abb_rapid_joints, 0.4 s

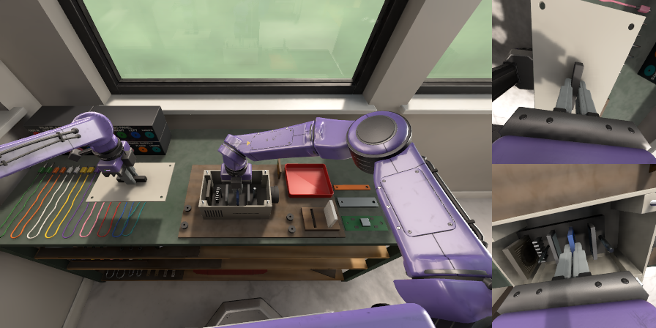R joints 99 9 56 80 86 71 50, 515 -17 91, 0 0 -100, -10 -100 0, 7. L joints 111 54 55 93 -53 -86 -38, 537 319 180, 0 0 -100, 100 -9 0, 13. Torso joints 817. Base. Head -6 52. Camera 126 -7 727, 62 -6 -78, -10 -100 0
T_ROB_R: MoveAbsJ [98.5,9.1,56.1,79.8,86.1,70.9,50.0], vmax, fine, tool0;
T_ROB_R: g_MoveTo 6.8;
T_ROB_L: MoveAbsJ [111.2,54.5,54.9,92.8,-53.3,-85.7,-37.7], vmax, fine, tool0;
T_ROB_L: g_MoveTo 13.4;
Set_torso [817.4];
Set_base [0.0,0.0,0.0];
Set_head [-5.7,51.5];

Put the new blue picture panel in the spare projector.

T_ROB_R: MoveAbsJ [96.0,8.3,55.4,78.1,85.2,69.0,50.7], vmax, fine, tool0;
T_ROB_R: g_MoveTo 4.4;
T_ROB_L: MoveAbsJ [111.3,54.5,54.9,92.9,-53.3,-85.8,-37.6], vmax, fine, tool0;
T_ROB_L: g_MoveTo 7.4;
